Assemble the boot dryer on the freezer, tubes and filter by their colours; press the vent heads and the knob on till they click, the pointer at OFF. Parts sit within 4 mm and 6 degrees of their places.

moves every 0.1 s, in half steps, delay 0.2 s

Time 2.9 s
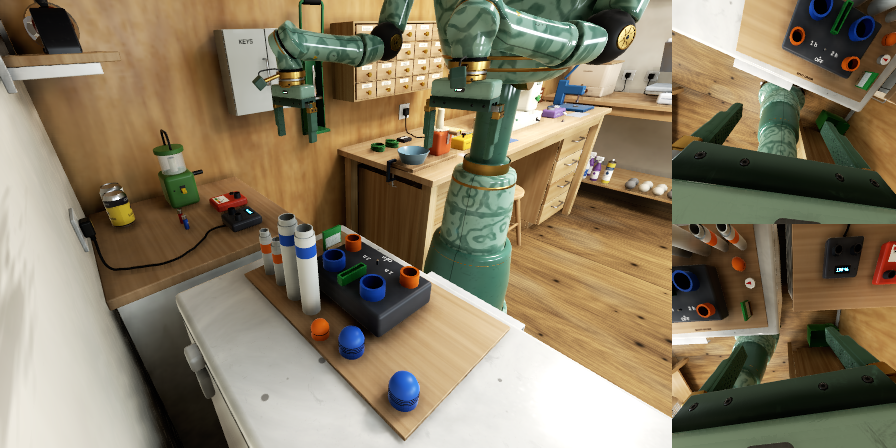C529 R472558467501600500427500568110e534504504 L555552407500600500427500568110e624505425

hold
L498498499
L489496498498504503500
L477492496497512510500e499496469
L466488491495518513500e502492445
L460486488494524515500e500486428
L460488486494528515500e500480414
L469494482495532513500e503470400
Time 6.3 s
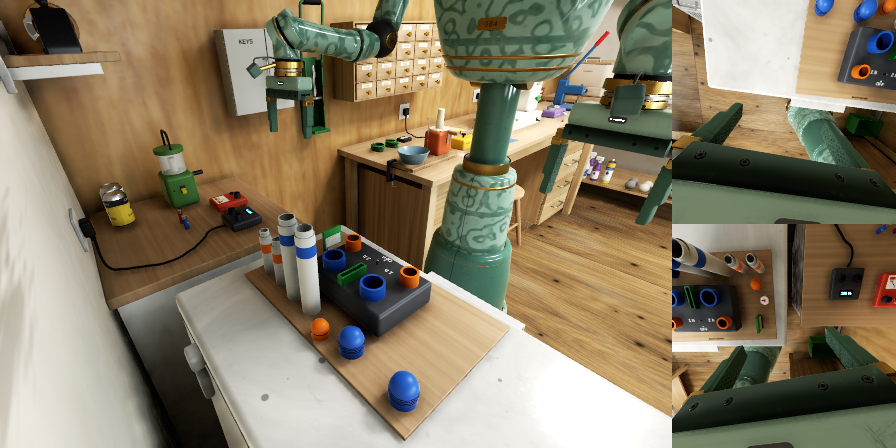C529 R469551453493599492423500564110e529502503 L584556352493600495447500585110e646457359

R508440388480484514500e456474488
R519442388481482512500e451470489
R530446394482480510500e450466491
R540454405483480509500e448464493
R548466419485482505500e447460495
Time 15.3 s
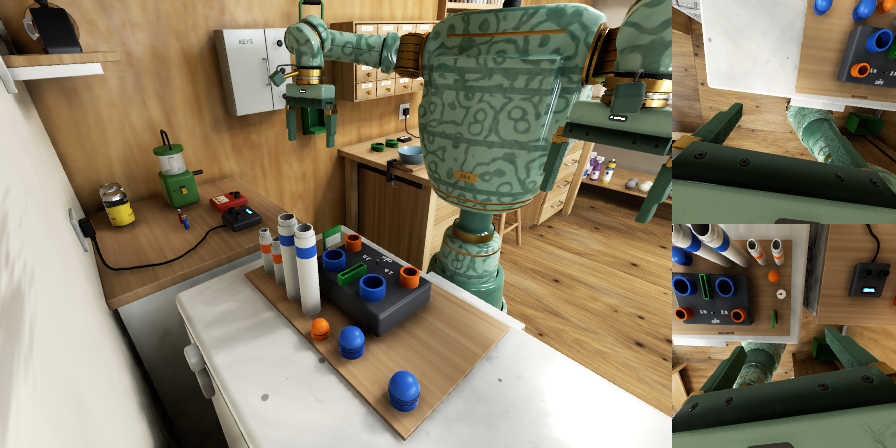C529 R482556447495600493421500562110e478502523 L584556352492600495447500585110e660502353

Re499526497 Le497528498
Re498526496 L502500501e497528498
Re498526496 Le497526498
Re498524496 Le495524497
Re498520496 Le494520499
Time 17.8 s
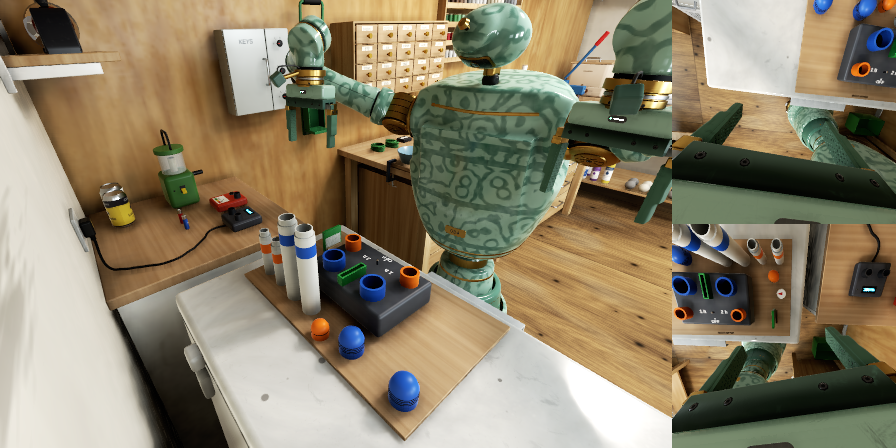C529 R482556447495600493421500562110e477522520 L584556352493600495447500585110e657523351

E500499
E505486
E515462
E524436
E528426
E523438
hold
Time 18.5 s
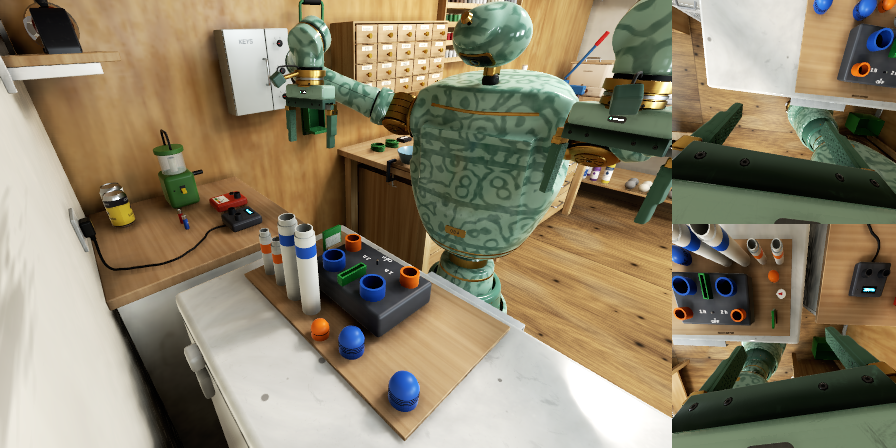C529 R482556447495600493421500562110e477522520 L584556352493600495447500585110e657523351

hold
hold
hold
hold
hold
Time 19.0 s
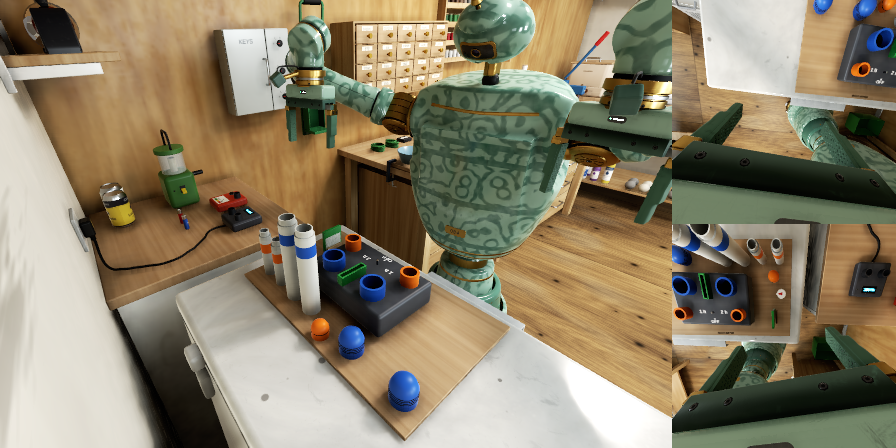C529 R482556447495600493421500562110e477522520 L584556352493600495447500585110e657523351

hold
B502500500
B507500500
B512500500
B516500500
B516500499
B512500499
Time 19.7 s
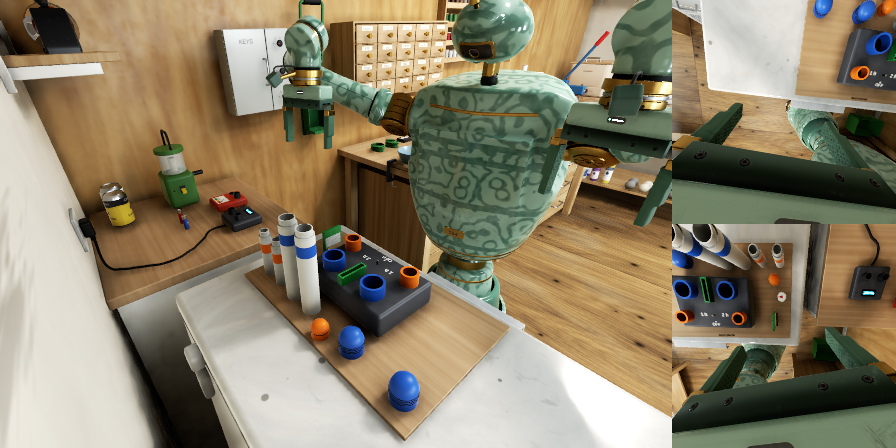C529 R479556445495600493421500562110e475522518 L581556349493600495447500585110e655523350

hold
hold
hold
hold
hold
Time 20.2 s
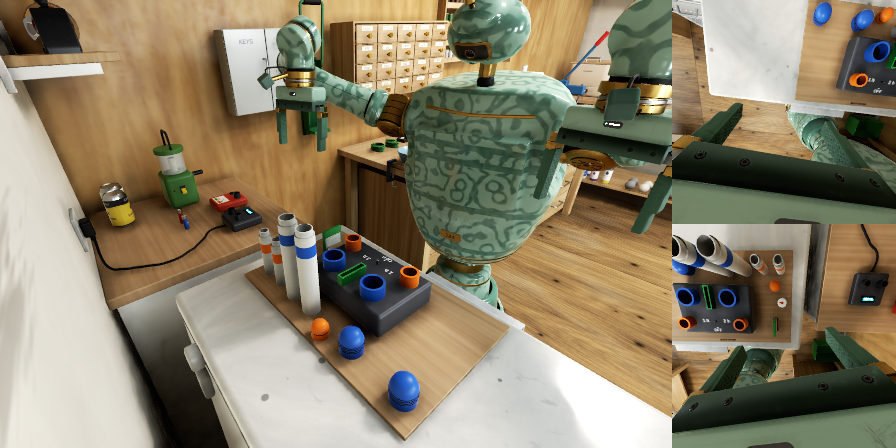C529 R477556442495600493421500562110e472522515 L578556346493600495447500585110e652523346

hold
hold
R487518490500510500460
R470538477501520498460
R456556469502536497460
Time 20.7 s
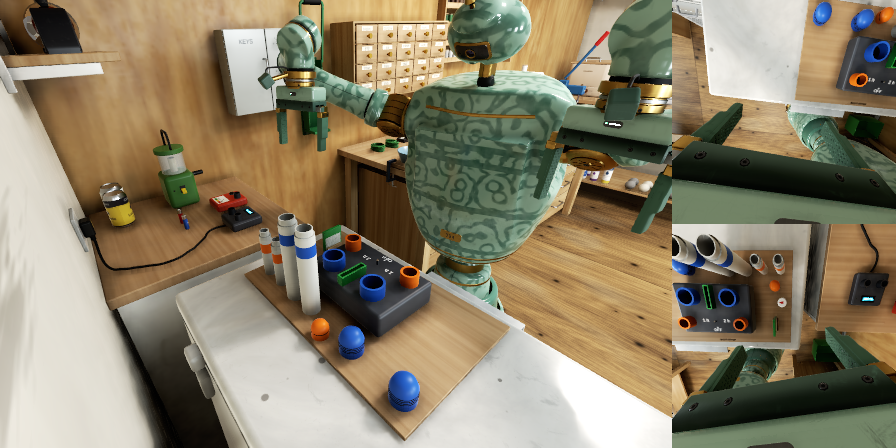C529 R476556442494600493422500562108e472522515 L578556346493600495447500585110e652523346

R451566462502552497473
R452568461502560497500
R456566459502562497500
R460566454501564496500
R461566449501562496500
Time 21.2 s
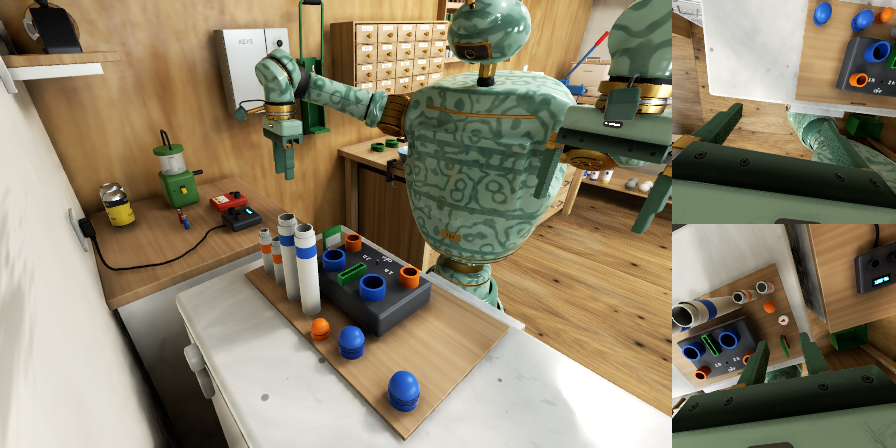C529 R465572432496600498454500589043e469526507 L578556346493600495447500585110e652523346

R460566447499556494500
R462566451498548496500
R473558464498532499500
R484544478499516502500
R495522491
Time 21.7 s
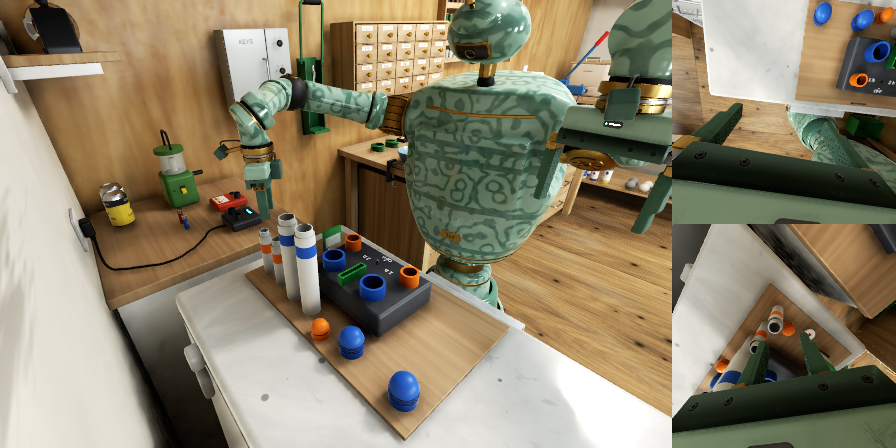C529 R454590420500600501502499600043e467531492 L578556346493600495447500585110e652523346

R498506499
hold
hold
hold
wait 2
R502498501
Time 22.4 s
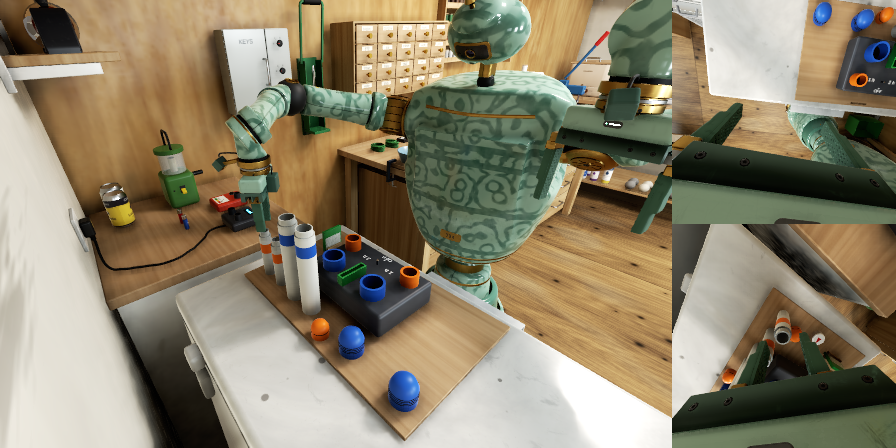C529 R453594418500600500505500600043e467534489 L578556346493600495447500585110e652523346

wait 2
R501520498
R500542497
R500556500
R500556500
R502546501
R502532501
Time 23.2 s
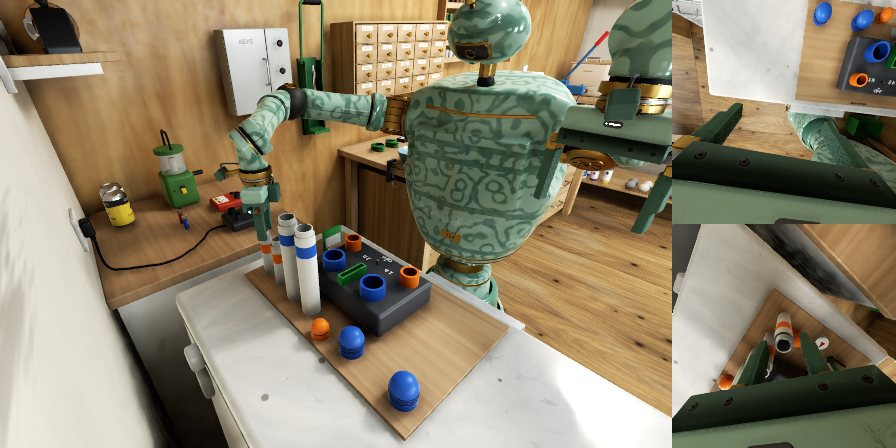C529 R453601417500600500505500600043e466538488 L578556346493600495447500585110e652523346

R500516500
hold
hold
R502498501
R502498501500500500460
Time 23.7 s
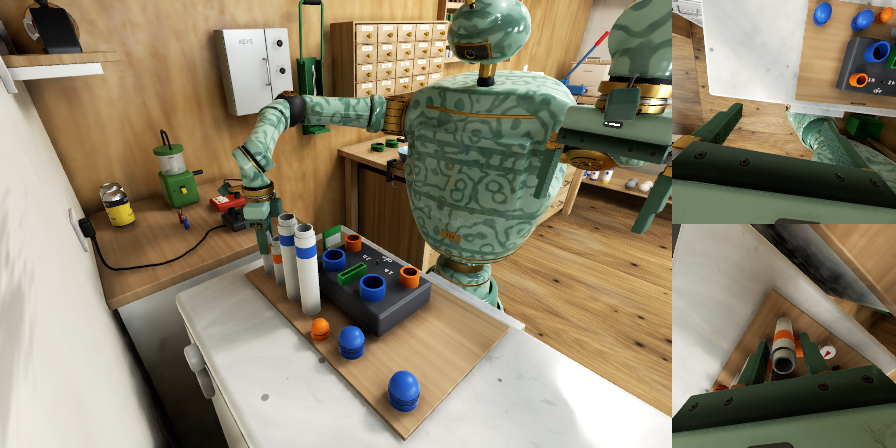C529 R453609417500600500506500600043e466542488 L578556346493600495447500585110e652523346

R502498501500500500460
R502500501500500500472
hold
R500496500
R500474500
R503450502
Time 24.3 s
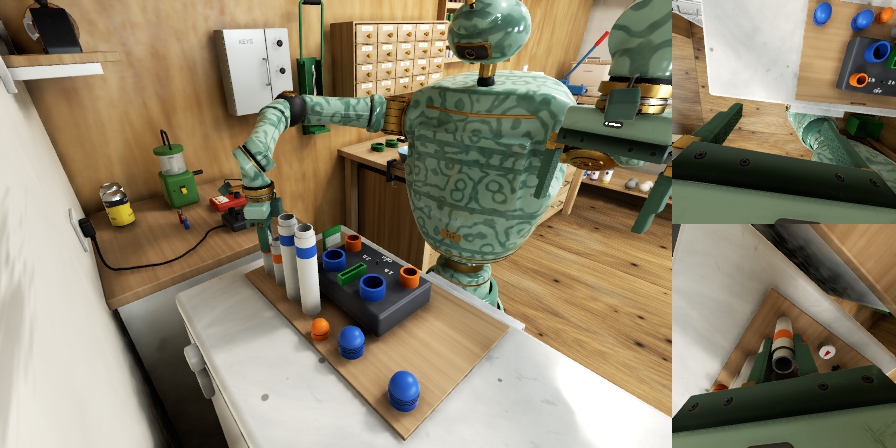C529 R453609417500600500505500600027e466542488 L578556346493600495447500585110e652523346

R521436512500494500500
R543432520500488500500
R560438524500478500500
R571444522501468498500
R574452512501464498500
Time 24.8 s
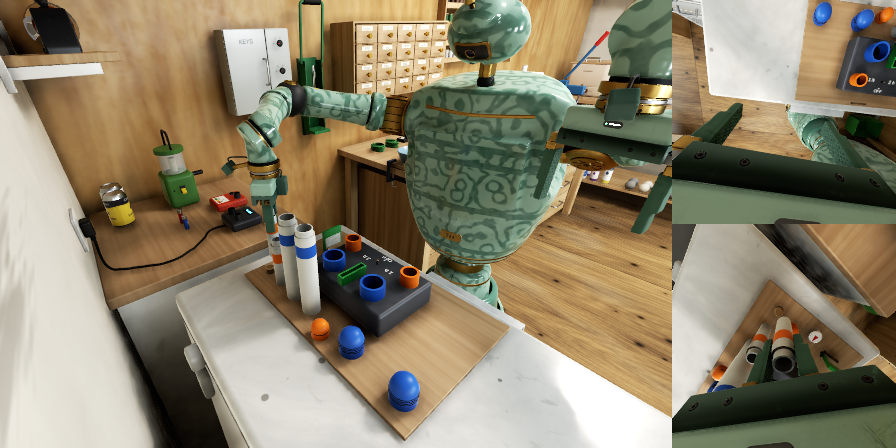C529 R459595420499600500499500600027e466536491 L578556346493600495447500585110e652523346

R573460501501462498500
R573466491501462498500
R575470487501462498500
R578476487500464500500
R583484488500464500500
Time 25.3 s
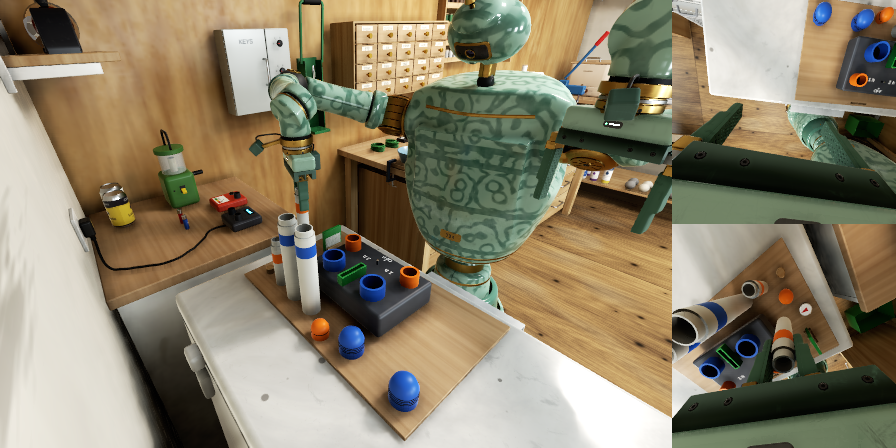C529 R478584421500600500466500594027e468529493 L578556346493600495447500585110e652523346

R592492493500466500500
R594500497500472500500
R576512500501484498500
R552520502500494497500
R526516502
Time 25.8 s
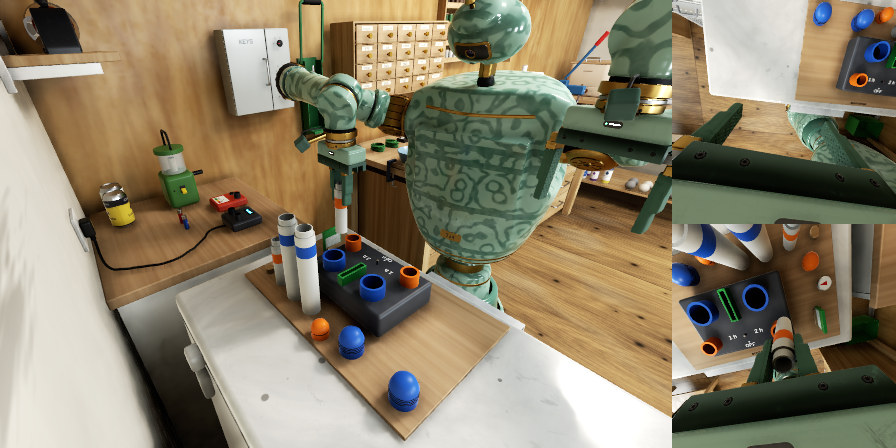C529 R501582418499600500441499580027e470524485 L578556346493600495447500585110e652523346

R509506502
hold
hold
R499506502
R499512502
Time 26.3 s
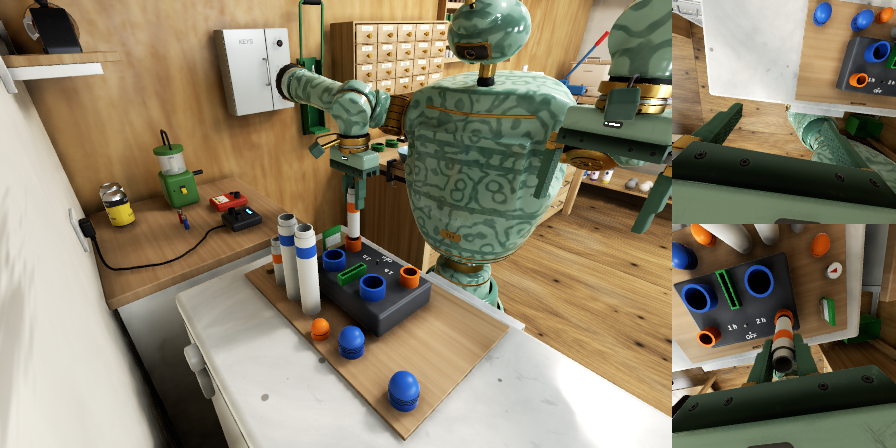C529 R505585419500600500440500580027e471525483 L578556346493600495447500585110e652523346

R499516502
R500518500
R500524500
R500528500
R502524501
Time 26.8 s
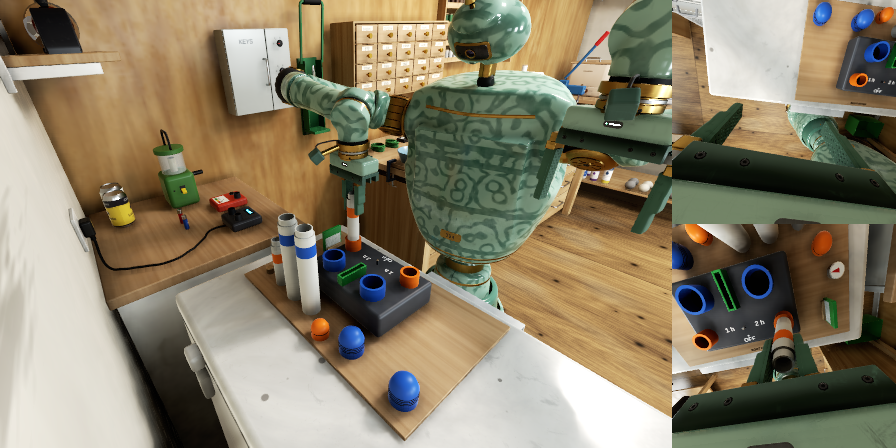C529 R505589419500600500440500580027e470527482 L578556346493600495447500585110e652523346

R502518501
R500514503
R499510502
hold
hold
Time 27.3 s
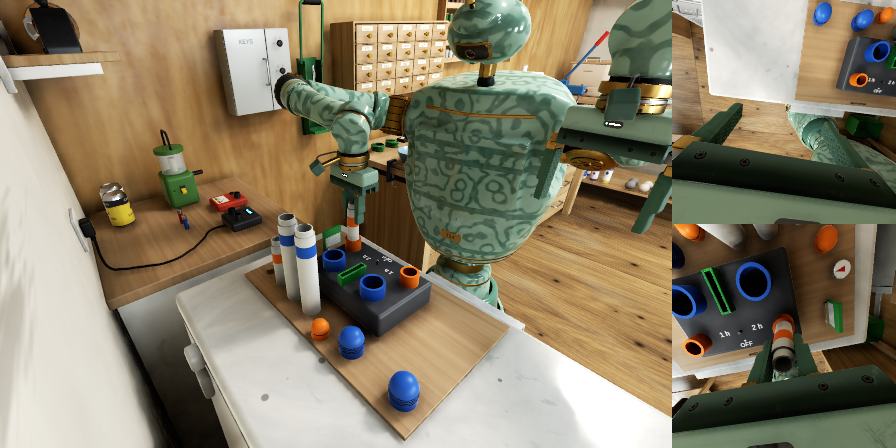C529 R505594419500600500440500580027e469530481 L578556346493600495447500585110e652523346

hold
R500504500500500500516
hold
hold
R502500501
R502484501
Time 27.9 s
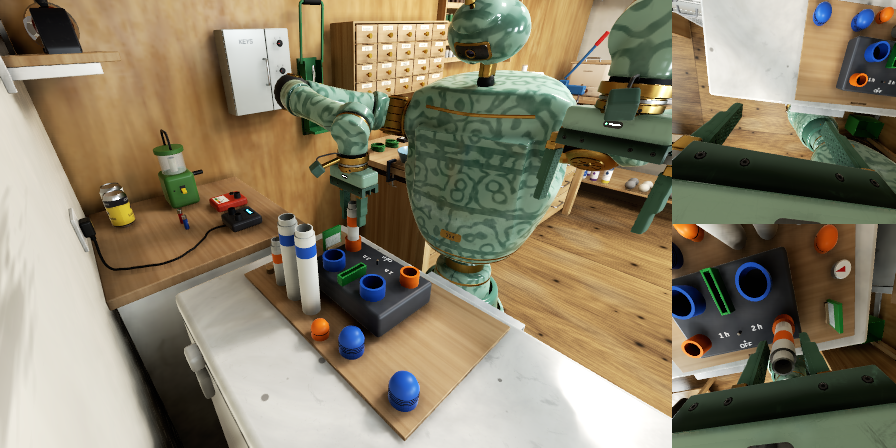C529 R505595419500600500440500580043e469530481 L578556346493600495447500585110e652523346

R502460501
R499436504
R494422511
R484430528
R470454552
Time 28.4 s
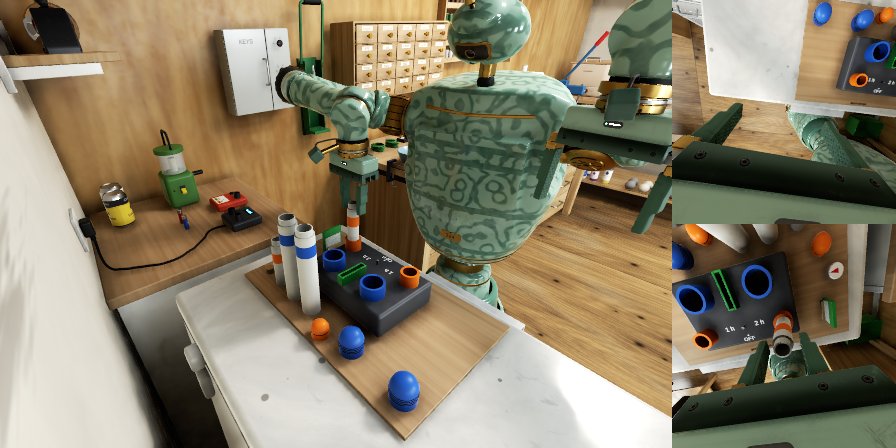C529 R505585419500600500440500580043e470526483 L578556346493600495447500585110e652523346

R459494569
R458532571500498500500
R467564563
R475586552503498500500
R481596538503498500500
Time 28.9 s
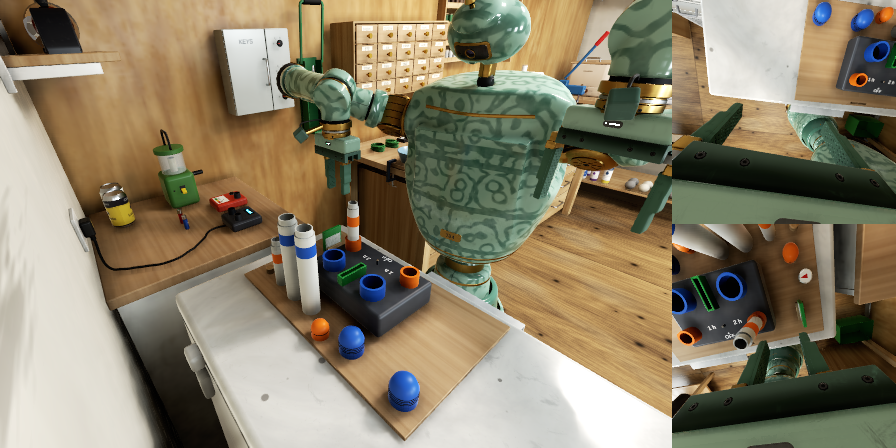C529 R496582434500600499439501579043e469525500 L578556346493600495447500585110e652523346

R485596529502498501500
R490584520
R497562510
R499536504
R500514500
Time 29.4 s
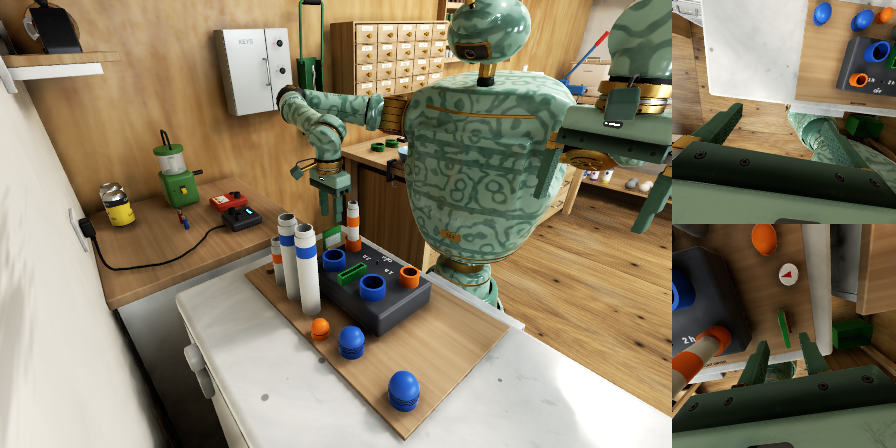C529 R492606442500600500438500578043e466540509 L578556346493600495447500585110e652523346

hold
hold
hold
R502516501500502500487
R503534502500504500500
R503538502
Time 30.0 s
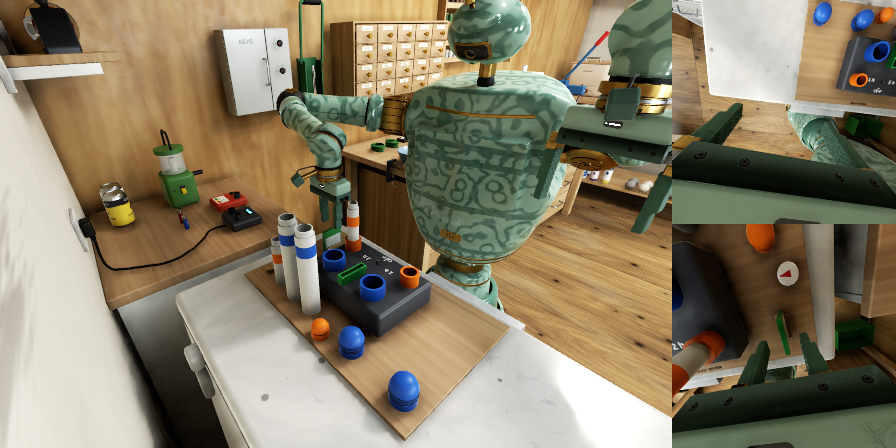C529 R492609442500600500438500579043e466543509 L578556346493600495447500585110e652523346

R502530501
hold
R502504501
hold
hold
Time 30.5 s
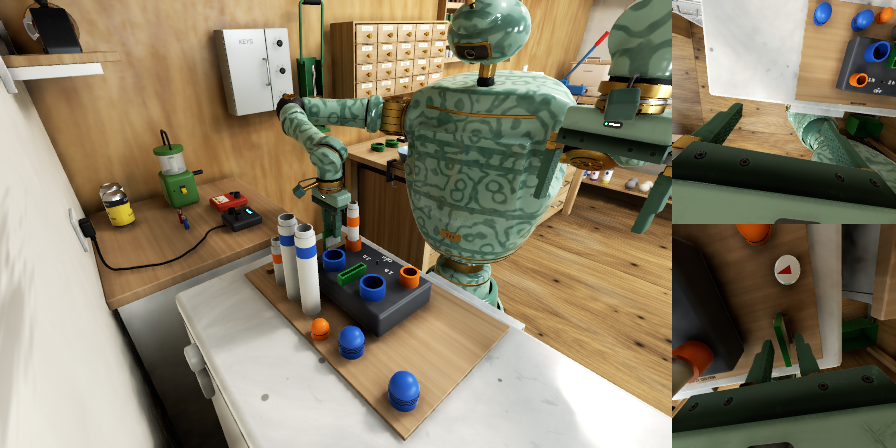C529 R492617442500600500439500580030e465547508 L578556346493600495447500585110e652523346

R500498500500500500478
hold
hold
R500500500500500500497
R499494502
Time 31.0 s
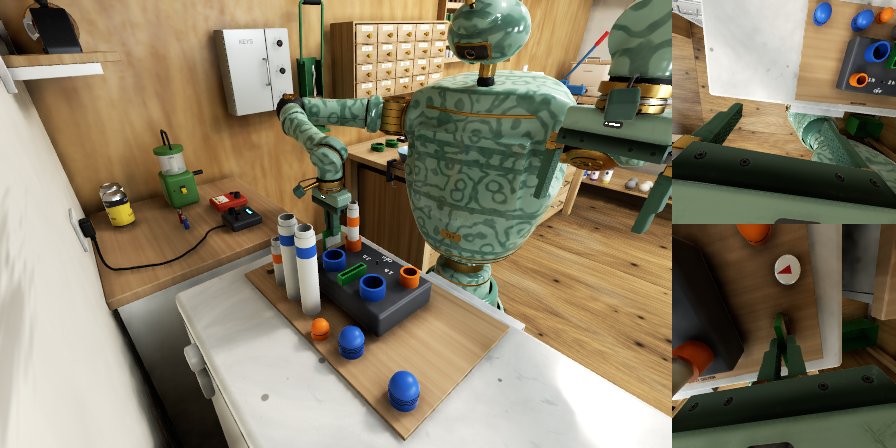C529 R492617442500600500439500580010e465547508 L578556346493600495447500585110e652523346

R500470500
R500444497
R496424476
R492416451
R490424424500500500500
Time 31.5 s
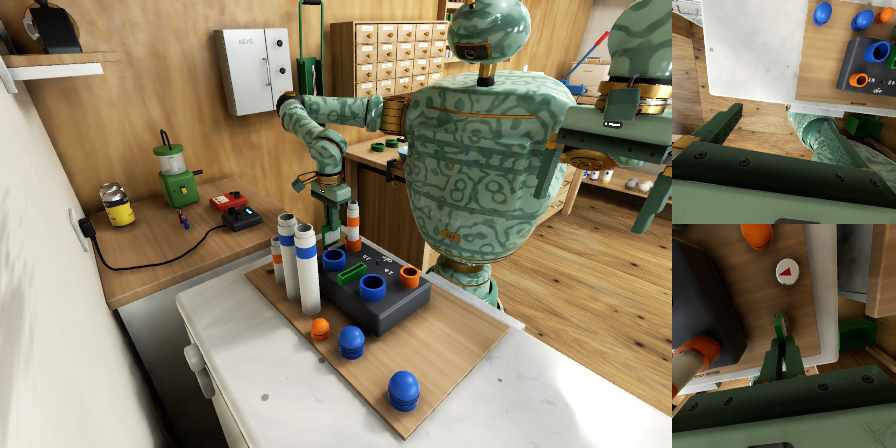C529 R492611442500600500439500580007e465544508 L578556346493600495447500585110e652523346

R488438407
R491448400
R498456398
R516470394
R534486394
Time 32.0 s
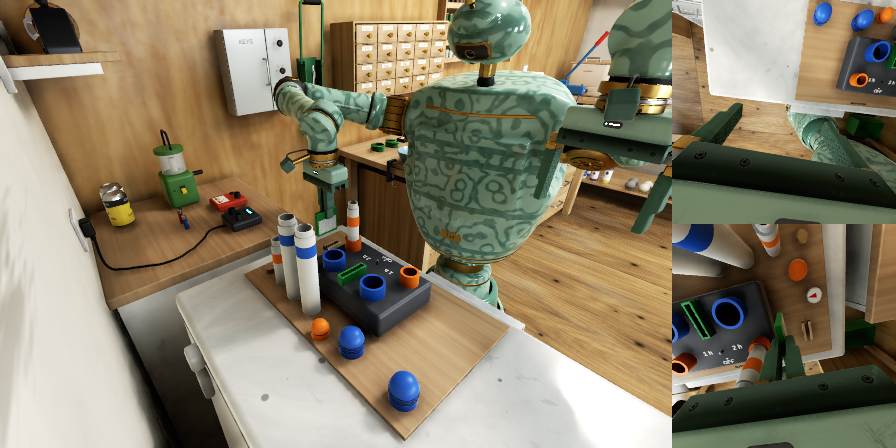C529 R489593422500600501440500580007e467532491 L578556346493600495447500585110e652523346

R547504400
R555516409e537514407
R547526430
R531528456
R516520479
